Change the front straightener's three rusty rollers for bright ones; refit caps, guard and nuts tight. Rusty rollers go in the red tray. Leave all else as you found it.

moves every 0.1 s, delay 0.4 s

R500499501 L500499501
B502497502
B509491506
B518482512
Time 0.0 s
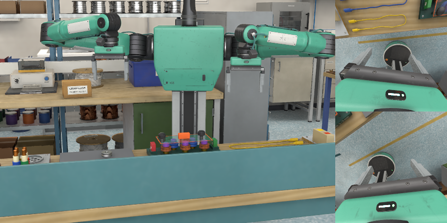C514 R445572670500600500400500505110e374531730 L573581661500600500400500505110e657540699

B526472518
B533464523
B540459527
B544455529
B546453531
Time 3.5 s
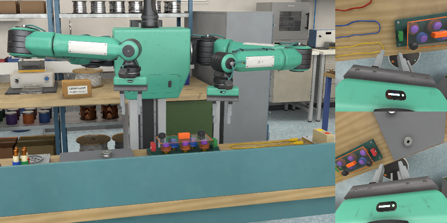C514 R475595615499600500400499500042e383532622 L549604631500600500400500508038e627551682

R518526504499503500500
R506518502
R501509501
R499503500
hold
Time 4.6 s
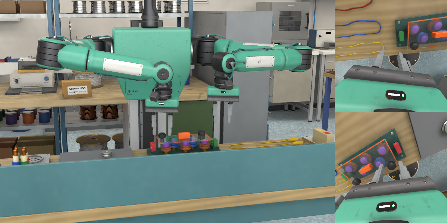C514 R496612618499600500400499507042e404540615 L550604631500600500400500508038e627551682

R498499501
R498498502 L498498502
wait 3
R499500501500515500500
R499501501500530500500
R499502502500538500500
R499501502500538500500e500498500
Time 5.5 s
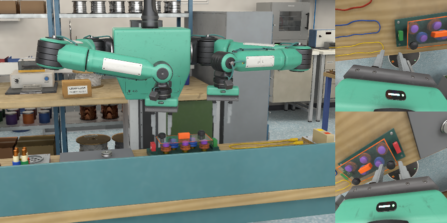C514 R496612618499600500400499507042e404540615 L549604631500600500400500508038e627551682

R499501502500537500500
R499501502499537500500
R499501502499537500500
R499501501500537500500
R499501501500537499500
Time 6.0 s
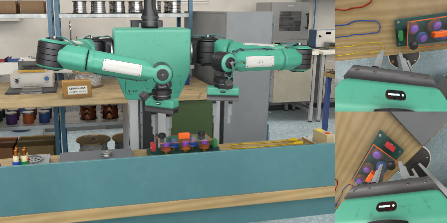C514 R496612619499600500419499558042e404539615 L549604631500600500400500508038e627551682

R499501502500535500500
R499500502500522500500
hold
hold
R499499501499500500460
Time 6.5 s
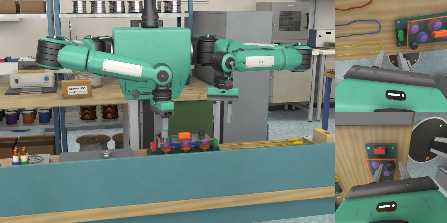C514 R496613619500600500472500596042e404540615 L549604631500600500400500508038e627551682

R499499501499500500460
R499499501500500500460
hold
R499499502501496500500
R499499502501478500500e501498500
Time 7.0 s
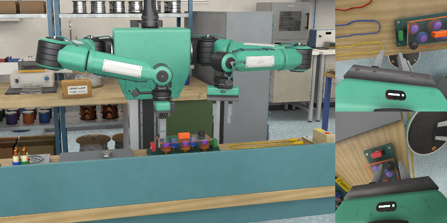C514 R496614619500600500485500599030e404540615 L549604631500600500400500508038e627551682

R499499502500457500500
R499499503500445500500
R499499503501443500500
R499499503501443500500
R499499503501443500500e501501500
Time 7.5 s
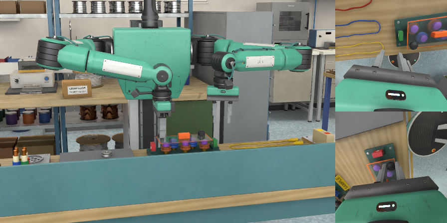C514 R496614619500600500466500594024e404539615 L549604631500600500400500508038e627551682

R499499504501442500500 Le500497499
R498499504501442500500
R498499504501443500500
R498499504501443500500
R498499504501443501500
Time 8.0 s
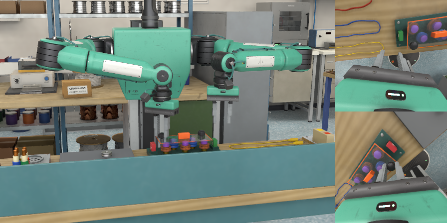C514 R496614618500600499402500522024e404540615 L549604631500600500400500508038e627551682

R497499504501442501500e501500500
R497499504501443501500e501500499
R497499503501447501500e501502499
R497499503501465501500 Le499500498
Re501501500
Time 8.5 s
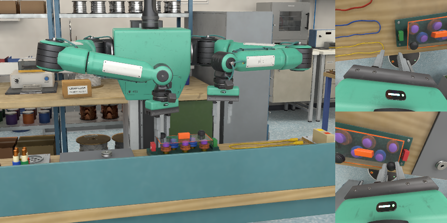C514 R496614618500600499423500436024e404542615 L550604631500600500400500508038e627550682

hold
hold
R496499503500499501510
R496499503500499501509
R498499502500500500500
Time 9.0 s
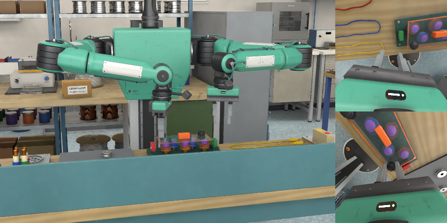C514 R497614619500600500483500401024e404542615 L550604631500600500400500508038e627549682

hold
R500500500500504500500
R499499500500523500500
R499499501500543500500
R499499501500554500500
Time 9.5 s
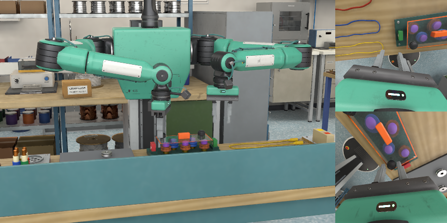C514 R496613619500600500483500401033e404542615 L549604631500600500400500508038e627549682

R499499501500557500500e501498500
R499499501500558500500
R499499501500558500500
R499500501500557500500
R499499501500557500500
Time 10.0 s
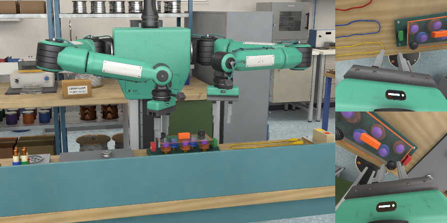C514 R496614619500600500430500429033e404541615 L549604631500600500400500508038e627549682

R499499501500557500500e502498500
R499499501499558500500
R500499501499557500500
R499499501500557500500e502499500
R499499500500557500500
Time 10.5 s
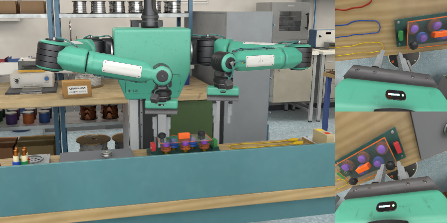C514 R496613619500600501403500524033e404541615 L549604631500600500400500508038e627549682

R499499500500558500500
R499499501500557500500e501499500
R499499501500557500500
R499499501499557500500
R499499501499558500500e501497500
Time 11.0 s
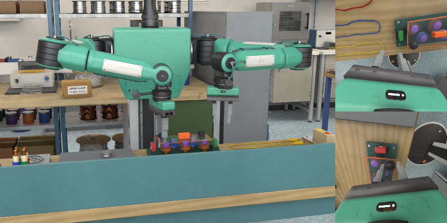C514 R496613619500600500470500595033e404540615 L549604631500600500400500508038e627549682

R499499501500558500500 Le498504498
R500499501500557500500
R499500501500557500500e503498500
R499499500500557500500
R499499501500558500500
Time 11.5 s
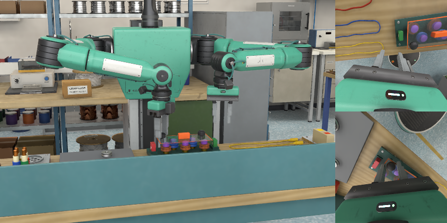C514 R496613619500600500567500574033e405538615 L549604631500600500400500508038e627549682

R499500501500557501500
R499499501500557501500e503496500
R499499501500557500500
R499499501499557500500
R499499501499554500500e502495501
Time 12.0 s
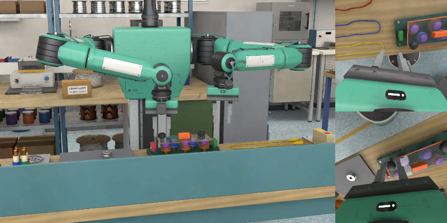C514 R496613619500600500598500481033e405537615 L549604631500600500400500508038e627550682

R499499501500534500500
R500499501500514500500
hold
R499499501
R498499501500499500467
